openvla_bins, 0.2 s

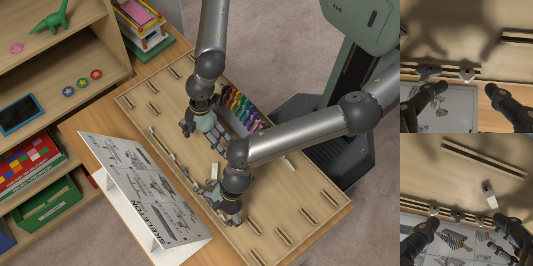R 1 21 1256, 0 61 79, 87 38 -30, 73, tips 0 -46 145, 23 103 129, 0 44 147, -23 101 131. L 68 238 1215, -10 54 84, 61 70 -38, 50, tips 0 35 145, 23 -102 130, 0 -33 146, -23 -103 129. Base. Camera 1258, -5 -47 -88

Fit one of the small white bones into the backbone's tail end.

91 140 147 129 148 169 149 128 128 128 128 128 128 128 128 128 128 128 127 128 128 128 128 126 127 100 128 128 128 128 128 128 128 128 128 128 128 128 128 128 128
